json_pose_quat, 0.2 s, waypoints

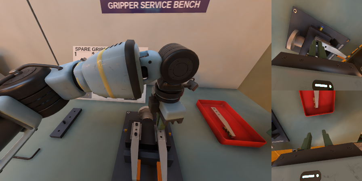R 355 -358 154, -1 -1 -100, 1 -100 1, 36. L 424 -83 92, 0 -1 -100, -99 -16 0, 8. Base. Head 0 35. Camera 226 0 369, 82 0 -57, 0 -100 0
{"right": {"position": [0.355, -0.358, 0.154], "rotation": [0.004, 1.000, 0.003, -0.004], "gripper": 0.036}, "left": {"position": [0.424, -0.083, 0.092], "rotation": [0.004, 0.761, -0.649, 0.002], "gripper": 0.008}, "base": [0.000, 0.000, 0.000], "head": [0.002, 0.612]}

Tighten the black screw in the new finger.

{"left": {"rotation": [0.002, 0.780, -0.626, 0.000], "gripper": 0.000}, "base": [0.000, 0.001, 0.001], "head": [-0.008, 0.614]}
